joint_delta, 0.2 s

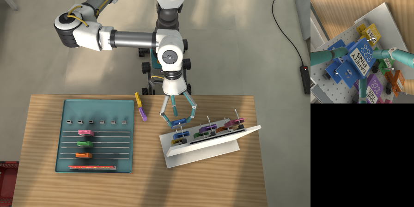R joints 111 37 -89 114 73 -82 -48, 689 -58 261, 55 8 -83, -53 80 -27, 54, tips 0 -37 199, 23 14 198, -31 19 199. Torso joints 268. Base. Camera 890 -166 1139, -30 3 -95, 10 100 0

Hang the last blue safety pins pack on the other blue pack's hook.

R491486498463494512482485t500507499i500500500m506491498 B500500500
